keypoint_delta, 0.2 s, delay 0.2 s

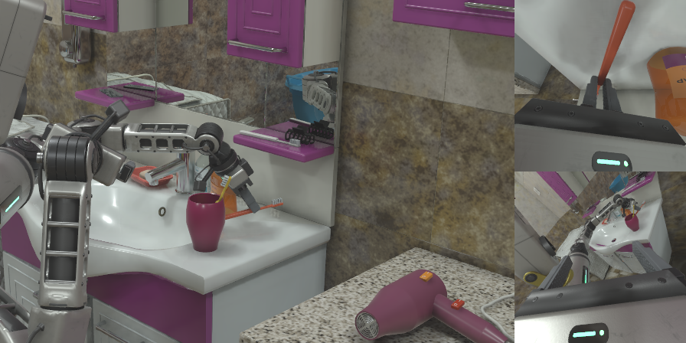R -246 386 1302, -2 22 97, 90 43 -8, 110. L 9 706 1950, 51 84 18, -33 0 94, 12. Camera 762, 1 30 95, 100 -3 0

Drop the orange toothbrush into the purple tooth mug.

R500500500 L458479487558459482544460503
